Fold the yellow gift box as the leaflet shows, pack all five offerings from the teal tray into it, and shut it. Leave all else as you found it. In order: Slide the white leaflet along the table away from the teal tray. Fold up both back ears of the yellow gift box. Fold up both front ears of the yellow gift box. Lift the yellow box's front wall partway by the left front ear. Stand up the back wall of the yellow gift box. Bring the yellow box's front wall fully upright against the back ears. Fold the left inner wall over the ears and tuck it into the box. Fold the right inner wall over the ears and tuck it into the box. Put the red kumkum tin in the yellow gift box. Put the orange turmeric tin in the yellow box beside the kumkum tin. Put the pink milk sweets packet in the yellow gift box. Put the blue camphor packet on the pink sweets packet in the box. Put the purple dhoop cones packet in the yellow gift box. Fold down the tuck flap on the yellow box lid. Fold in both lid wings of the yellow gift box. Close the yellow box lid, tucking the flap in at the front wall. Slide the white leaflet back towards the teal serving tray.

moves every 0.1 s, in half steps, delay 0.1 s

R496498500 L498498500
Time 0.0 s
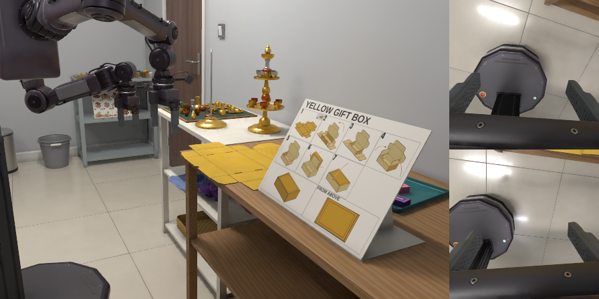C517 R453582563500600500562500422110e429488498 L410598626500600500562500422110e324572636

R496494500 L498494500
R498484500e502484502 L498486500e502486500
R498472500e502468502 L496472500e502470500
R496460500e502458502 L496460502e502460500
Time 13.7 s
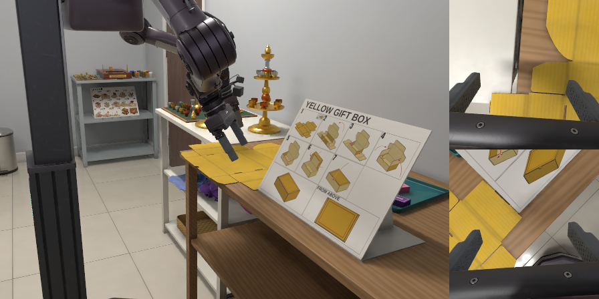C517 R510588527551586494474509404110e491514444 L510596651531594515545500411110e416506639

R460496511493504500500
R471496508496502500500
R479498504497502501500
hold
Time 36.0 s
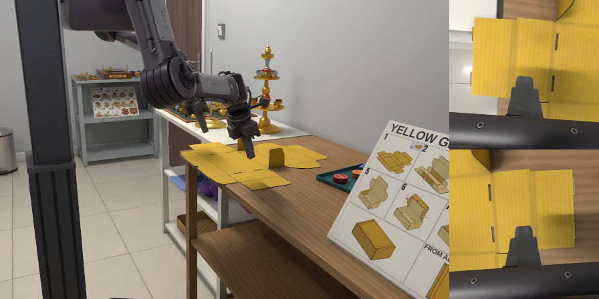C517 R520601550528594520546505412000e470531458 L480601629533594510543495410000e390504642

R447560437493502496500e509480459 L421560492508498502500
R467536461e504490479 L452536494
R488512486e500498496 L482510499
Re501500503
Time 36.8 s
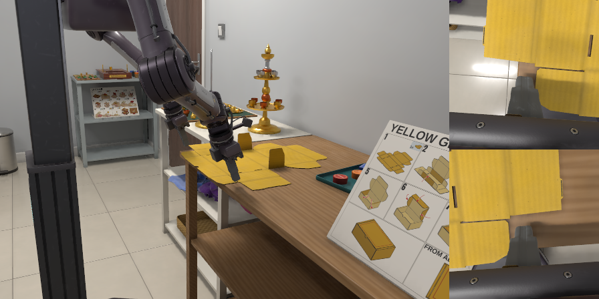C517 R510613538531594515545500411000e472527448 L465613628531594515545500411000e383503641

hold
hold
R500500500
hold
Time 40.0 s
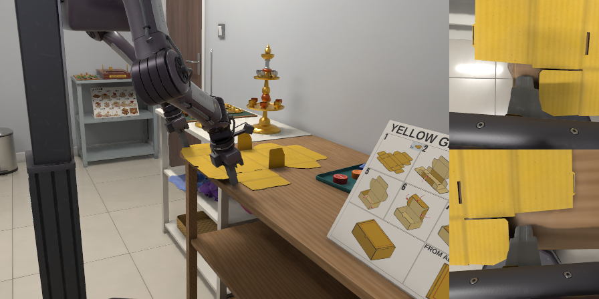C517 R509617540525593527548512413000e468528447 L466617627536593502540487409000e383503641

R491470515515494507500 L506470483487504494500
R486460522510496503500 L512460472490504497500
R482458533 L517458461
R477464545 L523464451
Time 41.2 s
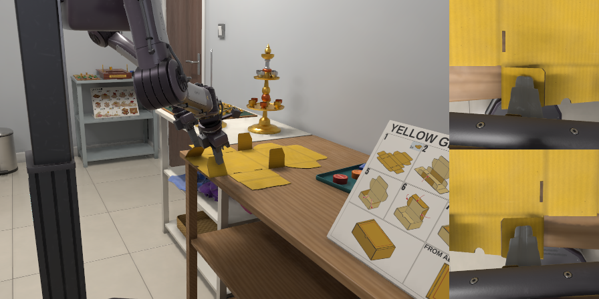C517 R497610565519591536550522416000e467533461 L478609603540591493536477409000e389509637

R493520507 L504522486
R496510500 L501510494
hold
hold
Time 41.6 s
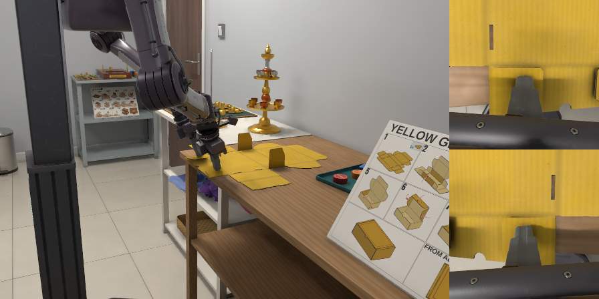C517 R495615567519591536550522416000e467534464 L479615599540591493536477409000e391513635

hold
hold
R499500497
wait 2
R502458492498500499500e507494485 L496472502
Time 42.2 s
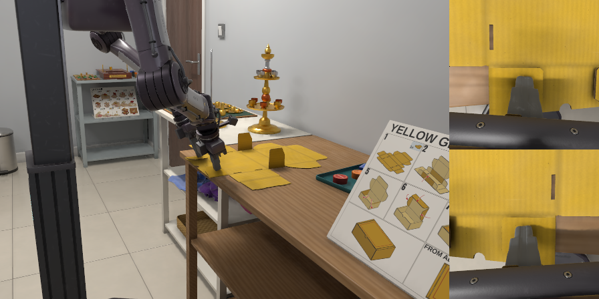C517 R495615567519591536550522416000e467534464 L479615599540591493536477409000e391513635

R506420487497502498540e506492478 L494446506503500499534
R512414496491504495540 L494436510504500500500
R520430512485506493540 L492438514505498503500
R538458542484506492540 L491446515508496502500
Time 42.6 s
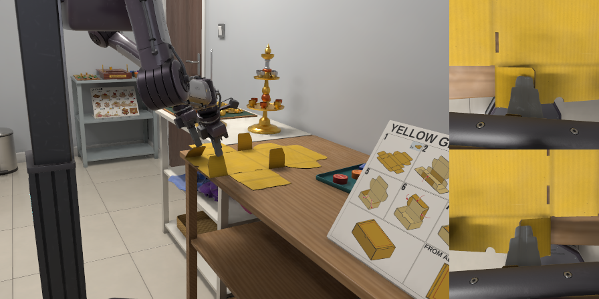C517 R497600566522592531549517415004e468533461 L478604601540592495536479409000e388509638

R552486565485506493540 L489458514512496500500
R557500575485506493540 L487474513516494496500
R554506573485506491540 L486486508520494491500
R543522557488506493540 L484494504521494489500
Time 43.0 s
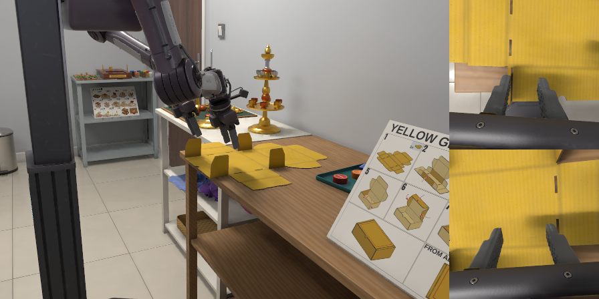C517 R509598581528594519545504411061e473534480 L476596605541591506539488409034e385504641

R531542538493504496531 L482498503520494486500
R516568517497502498500 L482498503520494486500
R505580503 L482498506519494488500
R500554496 L491496504514494492500
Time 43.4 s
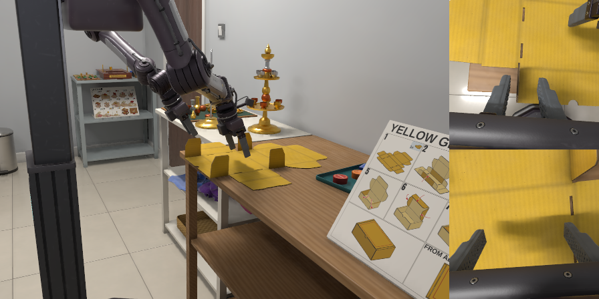C517 R514610588532594512543497410100e478530496 L472596606548585520543497410034e382504640

hold
R499500497 L501498498
hold
R499500497 L499502497500500500492
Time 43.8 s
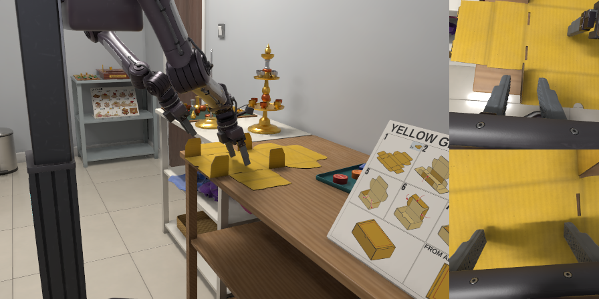C517 R515614588532594513543498410100e477529499 L472596607550583525544500410034e382505639

R499508497 L498520496
R499518497500498500500 L499538495e512516491
R499522497 L499546495e516520489
R499522497 L500542496498498499492
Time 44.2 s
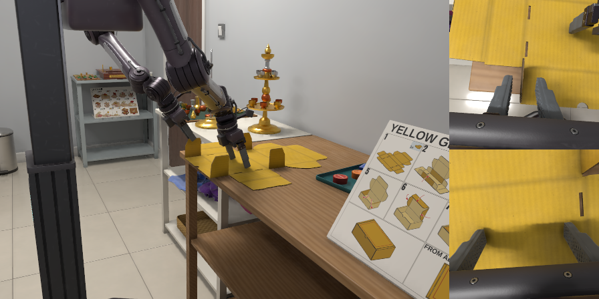C517 R515616588531594513544498410099e477529500 L471601607550583525544500410026e383507638

R499524495 L499526497498498499494
L500510500500500500500
R499522495496500500500 L502502501
L502500501500500500492
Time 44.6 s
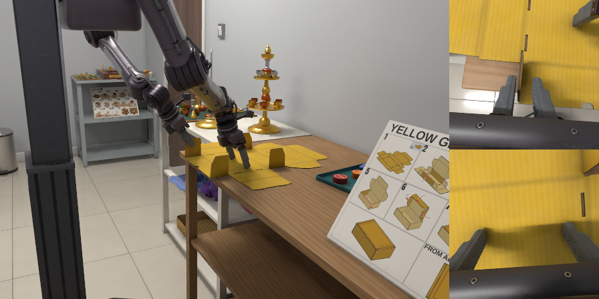C517 R515617589531594515544500410098e477529501 L471606606550583525545500411020e385510636

hold
L501498498500500500495
hold
L501500498500500500497
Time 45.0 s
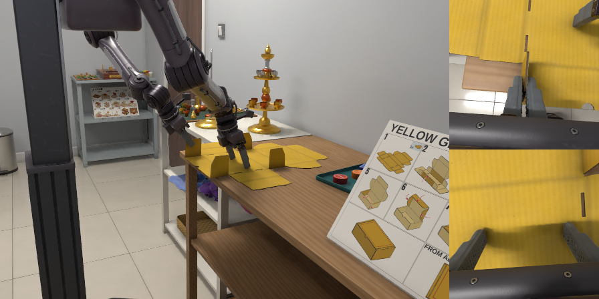C517 R515617589531594515544500410098e477529500 L471606606550583525545500411004e385510636

hold
R499522495 L504498498497500501500
L515492502494500506500
L528484508493500512500
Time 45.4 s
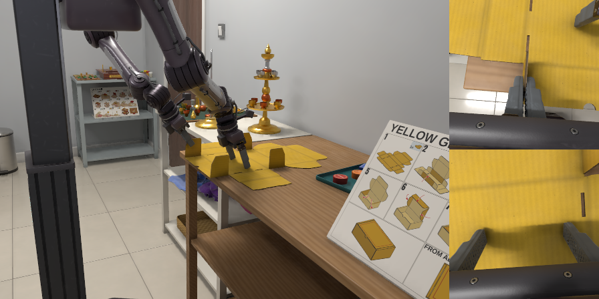C517 R515617589531594515544500410098e477529500 L471606607549584525545501411002e385510636

L540480515492500514500
R499522495 L550482519491500511500
L551486520489498510500
L551492520491498511500
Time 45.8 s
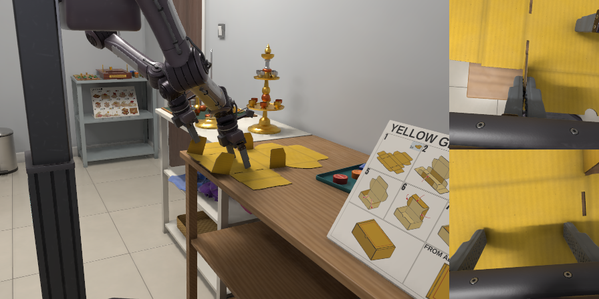C517 R515617589532594515544500410099e477529501 L477604610537591520544502410003e387510637

L553502521491498511500
L551510520492496509500e547524484
L545518518491496511500e552522485
L540522515493496512533
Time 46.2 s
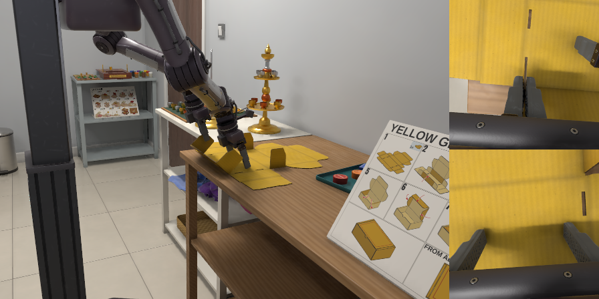C517 R515617589532594515543500410099e477529501 L485604614527595514544501410003e395515633

L525516506496496507500
L508506498
L500502496
L500492500
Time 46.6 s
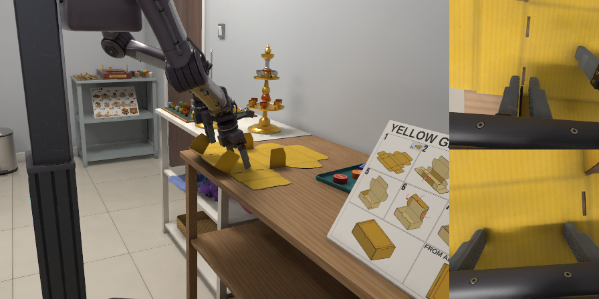C517 R515617589532594515543500410099e477529501 L489606615522597511544500410019e402518631

L509462505504498493500
L523438512505498489500
L543452522503500490500
L565480532
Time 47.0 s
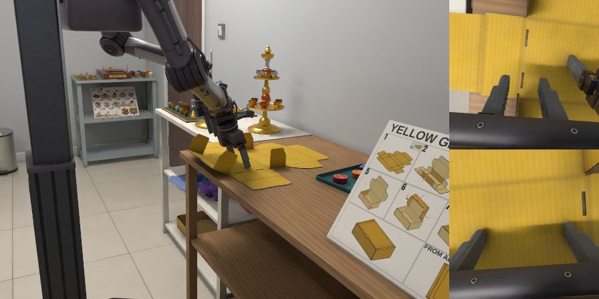C517 R515617589532594515543500410099e477529501 L493597617528595513545499411036e400516632

L577496535501500498500
L582500538501500498500
L581502540e570492489
L579502539501500498500e573486488
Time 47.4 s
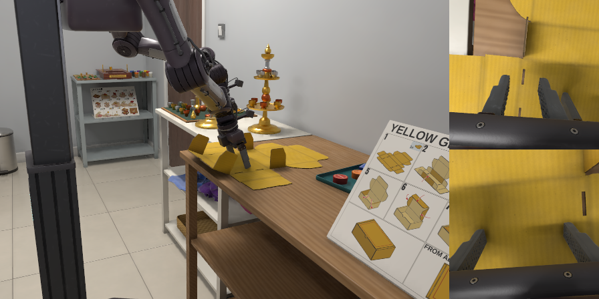C517 R515617589531594515543500410099e477529500 L509596625529595514545500411036e412517630

L579502539502500497500
L574504536
L545500523
hold
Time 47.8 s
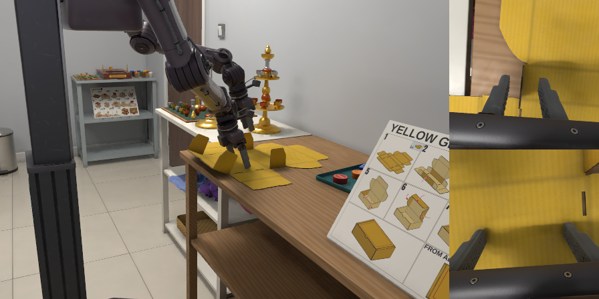C517 R515617589531594515543500410099e477529500 L526597633530594515545500411036e428514627

hold
L497500501
hold
L501504498500500500492
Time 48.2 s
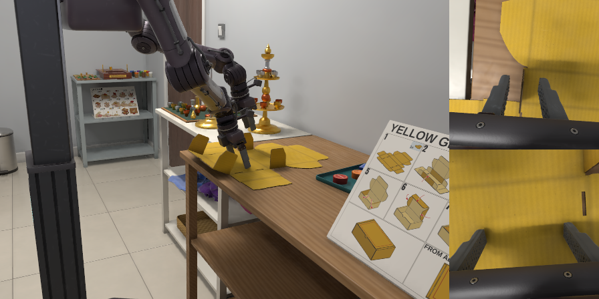C517 R515617589532594515543500410099e477529500 L526597634530594515545500411036e429513626

L503518499
L504532500
L504538500
L504538500501502498500
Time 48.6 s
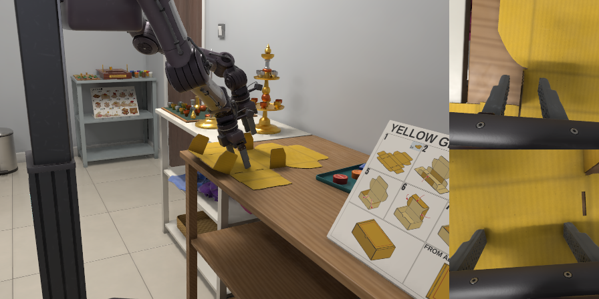C517 R515617589532594515543500410099e477529500 L527602634530594515545500411034e431514625

L503538502501502498492
L503536499
L503520499
L500506500
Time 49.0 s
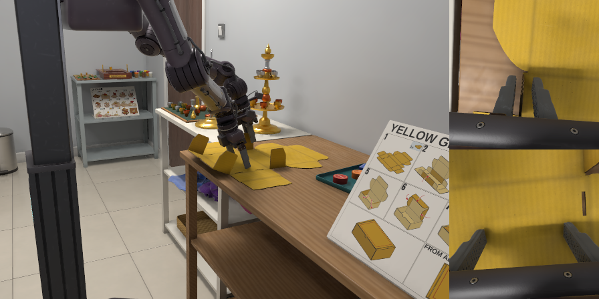C517 R515617589532594515543500410099e477529500 L527610634531594515544500410020e434515621

hold
L498500499500500500492
hold
L500500500500500500495
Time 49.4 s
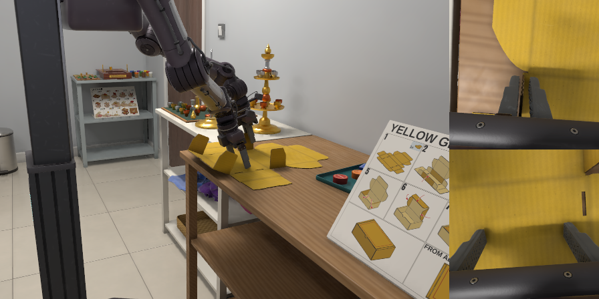C517 R515617589532594515543500410099e477529501 L527610634531594515544500410012e434515621

hold
L500498500500500500497
hold
L499496497
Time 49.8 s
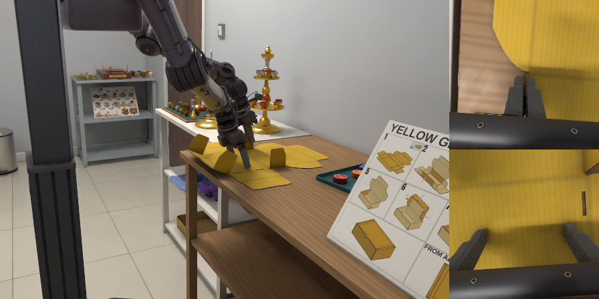C517 R515617589532594515543500410099e477529500 L527610634531594515544500410002e434515621

L490488494498500503500
L481476489497500505500
L474470484498500508500
L471470482496500507500
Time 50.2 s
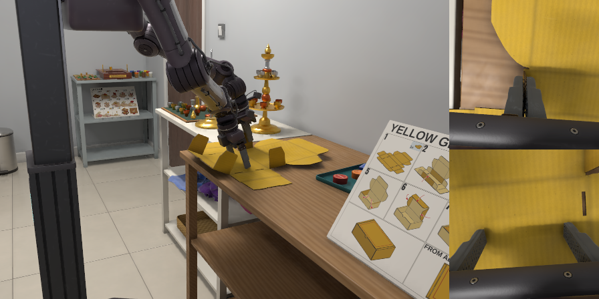C517 R515617589531594515544500410099e477529500 L525608634529594515544500410003e432515622

L470472480495502509500
L468476476495502509500
L466480475495502509500e487498511
L465486474495504509500
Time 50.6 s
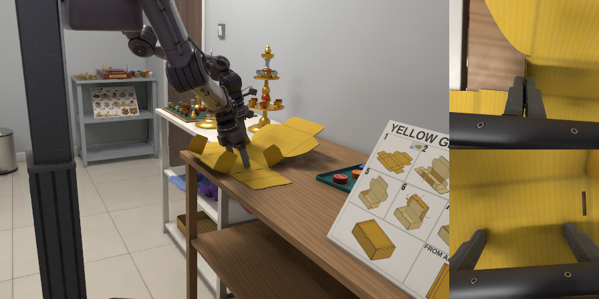C517 R514617589531594515545500411099e477529500 L518604631525596514545501411003e426516625

L463492473495504509500
L461498472495504509500
L461504472494504510500
L463510473494504510500
